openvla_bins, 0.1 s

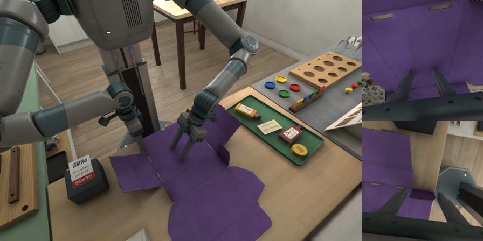R -184 90 763, 5 66 75, -53 -62 58, 88. L -18 136 758, -42 79 46, 53 62 -58, 56. Base. Camera 674, -5 -66 -75

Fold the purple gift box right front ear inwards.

129 128 125 128 128 128 176 128 128 128 128 128 128 111 128 128 128
